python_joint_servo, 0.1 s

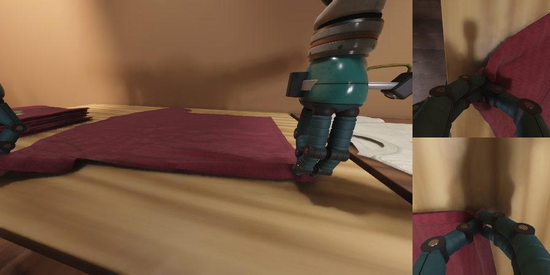R joints 111 55 -82 119 -87 81 89, 404 -79 31, -5 0 -100, -100 1 5, 0, tips 0 -8 145, 12 4 147, -12 6 147. L joints 127 129 -116 137 -90 77 32, 286 425 36, -3 1 -100, 100 0 -3, 0, tips 0 8 145, 12 -2 146, -12 -5 146. Torso joints 389. Base. Head 15 22. Camera 186 24 151, 90 24 -37, 26 -97 0
right.servo_j([1.937, 0.959, -1.439, 2.080, -1.518, 1.408, 1.546])
right.gripper.move(0.000)
right.move_thumb(0.000, -0.008, 0.145)
right.move_index(0.012, 0.004, 0.147)
right.move_middle(-0.012, 0.006, 0.147)
left.servo_j([2.215, 2.252, -2.030, 2.389, -1.573, 1.335, 0.550])
left.gripper.move(0.000)
left.move_thumb(0.000, 0.008, 0.145)
left.move_index(0.012, -0.002, 0.146)
left.move_middle(-0.012, -0.005, 0.146)
torso.move(0.389)
base.move(0.000, 0.000, 0.000)
head.move(0.262, 0.384)

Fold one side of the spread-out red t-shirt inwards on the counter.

right.servo_j([1.933, 0.963, -1.441, 2.098, -1.533, 1.402, 1.560])
right.move_thumb(0.000, 0.018, 0.129)
right.move_index(0.012, -0.017, 0.135)
right.move_middle(-0.012, -0.016, 0.134)
left.servo_j([2.198, 2.272, -2.036, 2.407, -1.589, 1.324, 0.547])
left.move_thumb(0.000, -0.019, 0.129)
left.move_index(0.012, 0.018, 0.135)
left.move_middle(-0.012, 0.015, 0.135)
